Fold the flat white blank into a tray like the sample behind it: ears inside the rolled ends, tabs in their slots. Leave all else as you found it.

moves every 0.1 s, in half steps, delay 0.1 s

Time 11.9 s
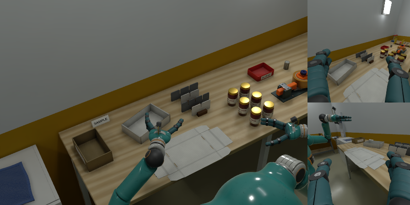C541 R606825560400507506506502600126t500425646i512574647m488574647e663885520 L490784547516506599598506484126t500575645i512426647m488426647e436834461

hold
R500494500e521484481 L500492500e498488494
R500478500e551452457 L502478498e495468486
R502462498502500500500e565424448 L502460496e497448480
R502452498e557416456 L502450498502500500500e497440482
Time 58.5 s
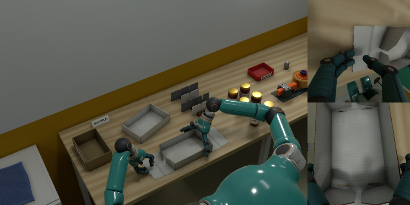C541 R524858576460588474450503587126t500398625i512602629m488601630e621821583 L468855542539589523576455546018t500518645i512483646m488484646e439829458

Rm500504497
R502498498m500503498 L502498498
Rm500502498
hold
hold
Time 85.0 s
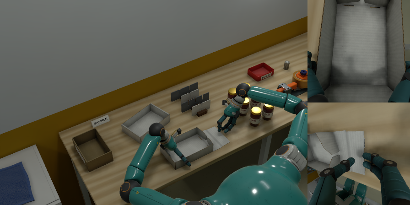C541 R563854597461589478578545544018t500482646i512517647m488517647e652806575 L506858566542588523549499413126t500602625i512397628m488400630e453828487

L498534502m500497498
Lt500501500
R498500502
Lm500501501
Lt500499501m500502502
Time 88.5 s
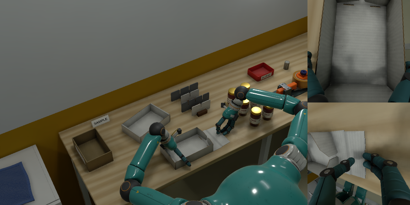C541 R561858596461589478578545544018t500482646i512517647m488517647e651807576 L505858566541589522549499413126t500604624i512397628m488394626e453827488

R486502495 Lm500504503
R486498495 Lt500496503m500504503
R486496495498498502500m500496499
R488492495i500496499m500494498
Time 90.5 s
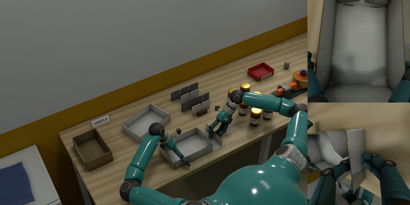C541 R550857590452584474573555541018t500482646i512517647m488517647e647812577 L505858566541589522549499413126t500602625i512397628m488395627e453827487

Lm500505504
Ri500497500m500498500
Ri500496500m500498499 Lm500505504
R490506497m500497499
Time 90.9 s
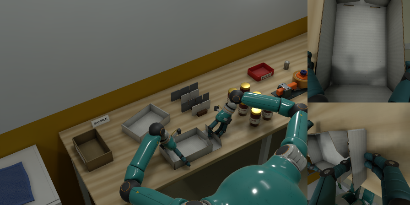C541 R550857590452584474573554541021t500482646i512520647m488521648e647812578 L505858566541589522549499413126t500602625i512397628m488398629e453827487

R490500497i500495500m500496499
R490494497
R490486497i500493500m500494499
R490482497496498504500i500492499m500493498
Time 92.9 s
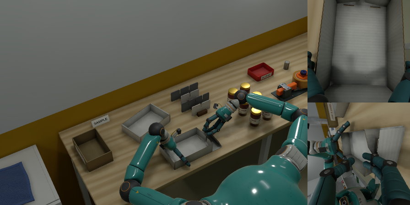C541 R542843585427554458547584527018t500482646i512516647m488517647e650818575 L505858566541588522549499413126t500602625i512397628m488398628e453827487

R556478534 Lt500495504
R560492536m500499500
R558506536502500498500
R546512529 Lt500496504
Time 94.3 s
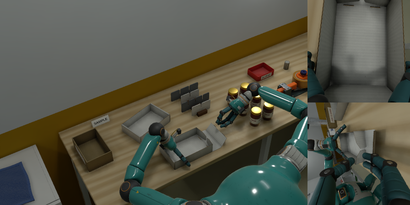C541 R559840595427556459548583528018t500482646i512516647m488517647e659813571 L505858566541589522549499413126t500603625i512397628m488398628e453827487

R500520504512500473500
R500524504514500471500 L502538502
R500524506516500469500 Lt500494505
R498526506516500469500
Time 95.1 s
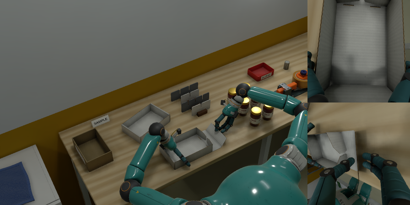C541 R558853595454585474574552542018t500482646i512516647m488517647e651809576 L505858566541589522549500413126t500602625i512397628m488398628e453827487

R467526484498500502500
R467516486496500504500e488510505
R473510490496500504500
R477504491
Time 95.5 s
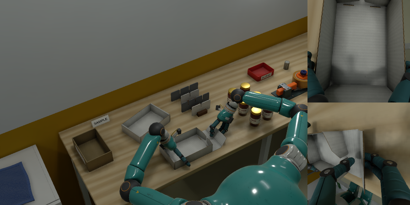C541 R552857591454585474574553541018t500482646i512517647m488517647e648813577 L505858566541589522549500413126t500602625i512397628m488398628e453827487

R477502491
R477504489
hold
R486506495
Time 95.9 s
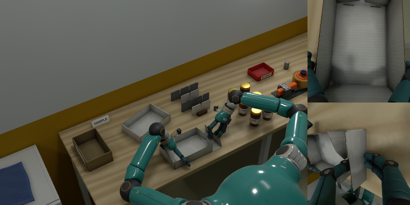C541 R549857590454585474574553541022t500482646i512520647m488521647e646813578 L505858566541589522549500413126t500602625i512397628m488398628e453827487

Ri500495499m500495499
Rm500494499
Ri500493499m500493499 Lt500495505
R488504495m500492499
R488498495i500492499
R488494495m500491499 Lt500494506
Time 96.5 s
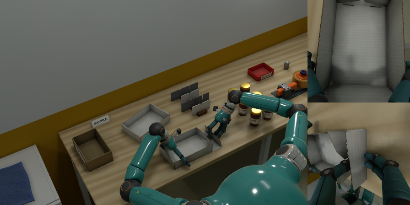C541 R549857590454585474574553542022t500482646i512521647m488521647e645813578 L505858566541589522549500413126t500602625i512397628m488398628e453827487

R488492495i500490498m500489498
R488488497i500488497m500487497
R488486497i500486496m500486496 Lm500502502
R488484497496500506500i500485496m500484496
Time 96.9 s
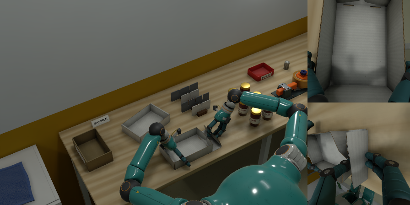C541 R549855590454585474574553542024t500482646i512523649m488523649e645813578 L505858566541589522549499413126t500603625i512397628m488397628e453827487

R488482497495500510500i500484495m500483495 Lt500492507
Ri500483494m500482494
R488492497i500482494m500481494
Ri500482493m500481493 Lt500492507m500504504
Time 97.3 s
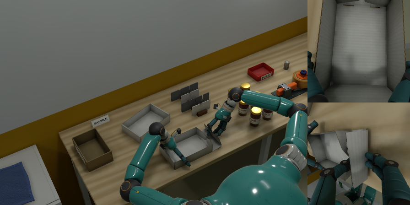C541 R549853590452583473573555541024t500482646i512522648m488523648e646812578 L505858566541589522549499413126t500603625i512397628m488396627e453827487

Ri500481493m500480493 Lt500491507
Ri500481493m500480493 Lm500506505
Ri500481493m500480493
Ri500481493 Lt500492507m500508507
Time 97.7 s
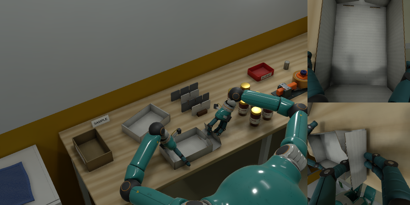C541 R549853590452583473573555541021t500482646i512520647m488520647e646812578 L505858566541589522548499413126t500602625i512397628m488394626e453827487

Rt500500499i500482492m500481493
Ri500482492m500481493 Lm500507505
Lm500508506
R486492493496498506500
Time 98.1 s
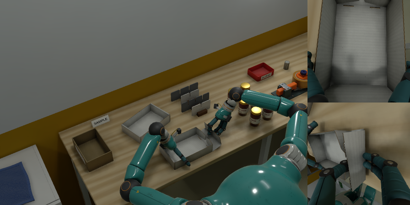C541 R549853590452583473573555541018t500482645i512517646m488517646e646812578 L505858566541589522548499412126t500602625i512397628m488396627e453827487

R484484493495498510500i500490497m500490497 L502540500
R484478493493500512500t500504499i500495499m500495499
R481476491493500514500t500509497i500493498m500494498 L502540500m500504504
R484484493493500514500t500510497m500493498 Lm500503503
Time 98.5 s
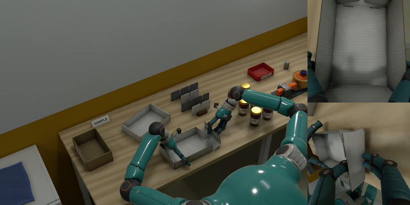C541 R548850590449581470570559540017t500482645i512516646m488516646e646812578 L505858567541589522548500412126t500602625i512397628m488400630e453827487

R486490495491500515500t500505498i500498499m500498499
R488490495491500515500t500501501i500499501m500499501 Lm500504503
R486492495491500517500t500498501i500500501m500501501
R486494495489500519500t500497502i500501501m500501501 Lt500491507
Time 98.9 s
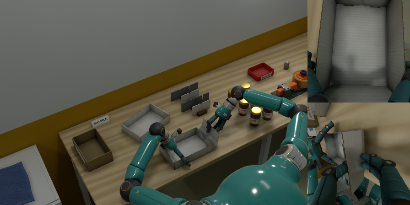C541 R545846588441574466564568536006t500489643i512512645m488512645e647814577 L505858566540589522549500413126t500602625i512397628m488398629e453827487

R486496497489500519500t500497501m500501501 Lm500502502
R486498497489500521500i500501501m500501501
R486500497487500521500t500498500i500501500 Lm500501501
R488502497489500517500i500501500m500501500 Lt500493507
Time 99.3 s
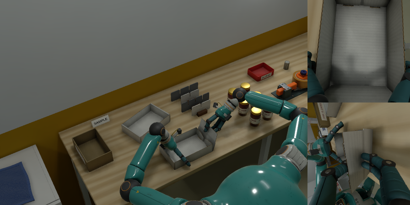C541 R542845586432562461554578531011t500485645i512514646m488513646e649818576 L505858566540589522548500413126t500601626i512397628m488399629e453827488

R490502499 Lm500501502
R502492506m500502500 Lt500493507
R523476517
R544470527 Lm500507506
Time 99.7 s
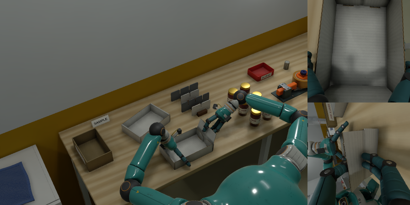C541 R541844586427555458548584527014t500484645i512515646m488515646e649821575 L505858566540589522549500413126t500603625i512397628m488393625e453827487

R556478534m500499500e531470488 Lt500491508m500509508
R558494536500500498500t500498501i500502501m500501501 Lt500490508m500509508
R559508538502500498500 Lm500507506
R544514529502500498500i500502500 Lm500507506
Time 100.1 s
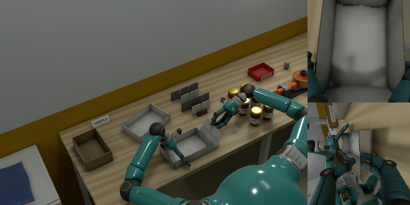C541 R552839592427555459548583527015t500484645i512515646m488516646e655815573 L505858566540589522548500413126t500603625i512397628m488396627e453827488

R521508515500500498500 L498538502m500507506
R502504506
Lm500507505
hold
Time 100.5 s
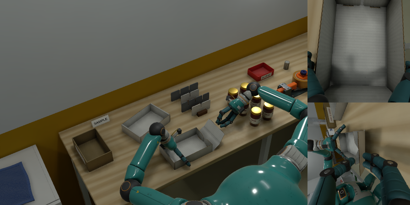C541 R559840595428556459549583528018t500482646i512517646m488517647e658814572 L505858566540589522548500413126t500602625i512397628m488397628e453827488

hold
L500538500m500503503
R496504506 Lm500502502
Lm500501502
R496504504 Lm500502502
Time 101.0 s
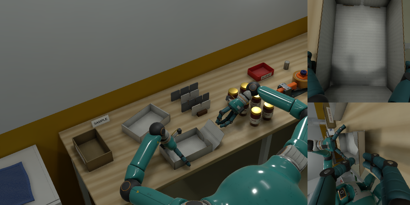C541 R558840595428556459549583528018t500482646i512517646m488517647e657814572 L505858566540589522548500413126t500602625i512397628m488400630e453827488

hold
hold
R509530507502500498500t500503500i500498500m500497500
R517554511t500505500i500496500m500495500
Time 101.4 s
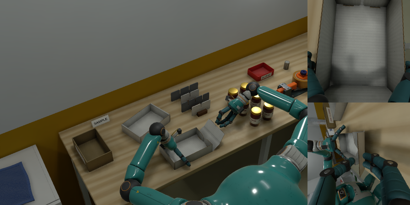C541 R558841596428556459549583528018t500482646i512517646m488517647e657815572 L505858566540589522548500413126t500602625i512397628m488398629e453827488

R500556502498500502500t500504500i500496500 Lm500503503
R475538490496500506500t500503499i500498500m500497499 Lt500490508
R455524479493500510500t500509496i500493498m500492497
R448510475491500515500t500501500i500498500m500499500
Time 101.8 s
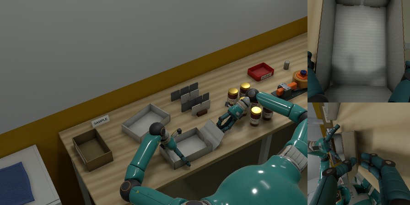C541 R557850594427554458547584527008t500487645i512514646m488512646e657819571 L505858566540589522548500413126t500602626i512397628m488397628e453827488

R455500479491500515500t500498501
R465490484491502515500m500503501
R469488488493502510500t500496501 Lt500492507
R471492488496500506500t500497501 Lm500505505
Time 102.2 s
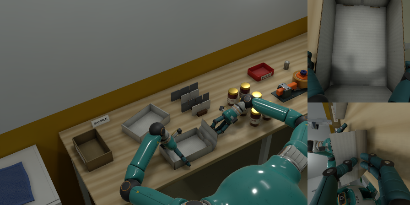C541 R548849589421543456538590521006t500488645i512511646m488511647e654826571 L505858566540589522548500413126t500601626i512397628m488397628e453827488

R471494488 Lm500506505
R475498490
R484504495 Lm500508506
R492512499t500499501 Lm500506505
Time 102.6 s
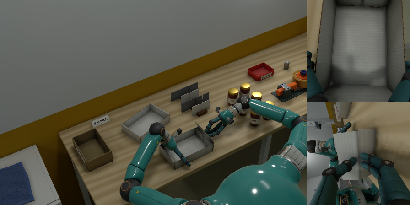C541 R543848586421541455536591520008t500486645i512511646m488512646e652828572 L505858566540589522548500413126t500602625i512397628m488398629e453827488

R494518502
R496522502502500496500
R496524502504500494500e498492504 Lm500504503
R496524502503500492500t500503499 Lm500504503
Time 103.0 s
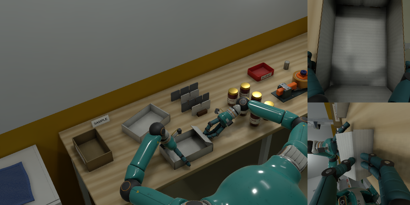C541 R542850586421543456537590521012t500483647i512511646m488512646e651829572 L505858566540589522548500413126t500602625i512397628m488399629e453827488

R496526502503500490500t500506498 Lm500503503
R496530500503500488500t500509497
R494532498505500488500t500512497 Lm500502502
R492534499505500488500t500515496
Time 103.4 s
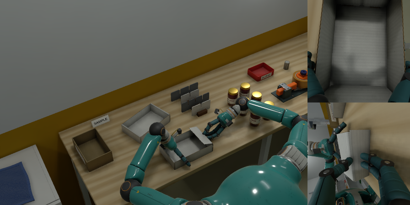C541 R542852586423547457541588523018t500477648i512511646m488512646e651826573 L505858566540589522548500413126t500602625i512397628m488398628e453827488

Rt500518495
Rt500519495
Rt500519495 Lm500503503
R494526498t500520494
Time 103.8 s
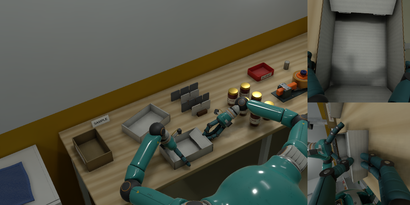C541 R542853586424549458542587525015t500480647i512511646m488512646e651826573 L505858566540589522549500413126t500602625i512397628m488398629e453827488

Rt500520494
Rt500520493
Rt500520493
Rt500521493 Lm500505505
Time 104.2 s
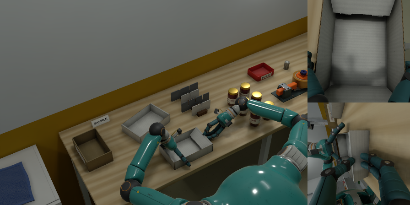C541 R542852586423549458542587525012t500483646i512511646m488512646e651826573 L505858566540589522549500413126t500602625i512397628m488396627e453827488

hold
Rt500521492 Lm500507506
hold
Rt500521492 Lm500509508
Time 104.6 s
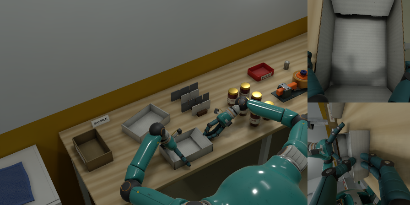C541 R542852586423549458542587525010t500485646i512511646m488512646e651826573 L505858566540589522549500413126t500602625i512397628m488395627e453827488

R494526496501500490500t500512494i500509500m500509500 Lm500508506
R492512495503500486500t500510494 Lm500508506
R488502493507498480500t500508494i500508500m500508500
R486494493510498473500t500506496
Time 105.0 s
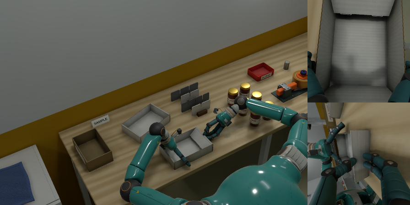C541 R541851586426553459546585526014t500487644i512518646m488518646e650824574 L505858566540589522548500413126t500602625i512397628m488400630e453827488

R488492493516500469500t500501498 Lm500503503
R485496491518500465500t500497500
R485500491518500463500t500493503 Lm500502503
R485506491518500463500t500490505 Lm500503503
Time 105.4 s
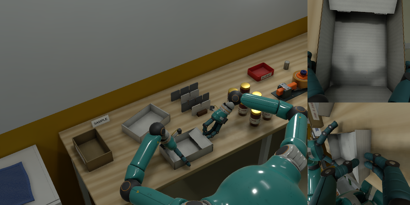C541 R539849585440572466563569536011t500493638i512521646m488521647e645816578 L505858566540589522548500413126t500602625i512397628m488398629e453827488

R485512491518500465500t500486507
R483518489518500465500t500482508 Lm500507506
R481526489518498463500t500478509 Lt500491508
R481534487518498463500t500475510 Lm500506505
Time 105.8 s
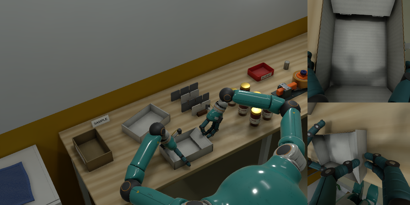C541 R539849585460589478577546544010t500494637i512521646m488521647e636810582 L505858566540589522549500413126t500602625i512397628m488397628e453827487

R481544487518500463500t500471511 Lm500506505
R483552487516500463500t500466512 Lm500506505
R485556489512500469500t500461514 L500540502
R490556493505500482500t500457515
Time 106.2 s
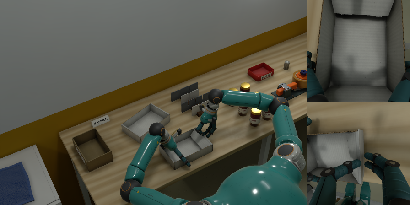C541 R537849584482598492585520549008t500496634i512521646m488521647e623806584 L505858566540589522549500413126t500603625i512397628m488398629e453827487

R496504506498500500500t500453515 L496504506500500500500
R496504506498500502500t500452515
R490514501t500456509
Rt500474502 Lt500495504m500503503
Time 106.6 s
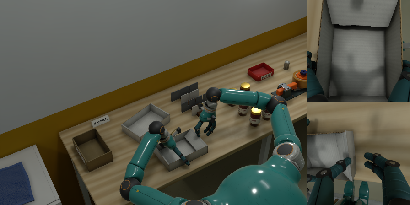C541 R537847586483598493585518549033t500471647i512521646m488521647e620805585 L504857567540589521548499413126t500599629i512397628m488399630e453826488

Rt500481501 Lt500496503
Rt500488501 Lt500497502
Rt500493501 Lt500498502
Rt500497501 Lt500499501
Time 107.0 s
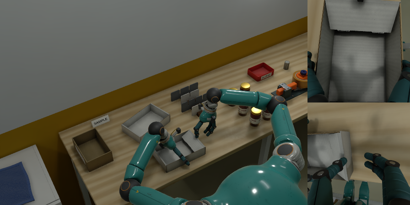C541 R537848585482598493585519549041t500463648i512521646m488521647e621805585 L504857567540589522549500413126t500598629i512397628m488398629e453826487

Rt500500501 Lt500499501
Rt500502501 Lt500499500
Rt500504500 Lt500499500
R500514500t500506500 Lt500501500m500504503
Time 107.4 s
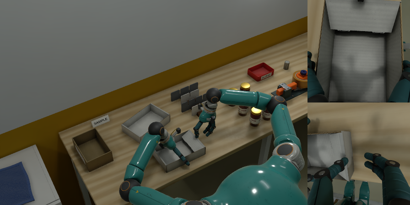C541 R537847585482598492585519549038t500466648i512521646m488521647e621805585 L504857567540589523549500413126t500599628i512397628m488398629e453827487

R502506502t500508499
R498498498t500509499 Lt500501500
R483496487500502494500t500509499
R469498478500502494500t500506499 Lm500502502
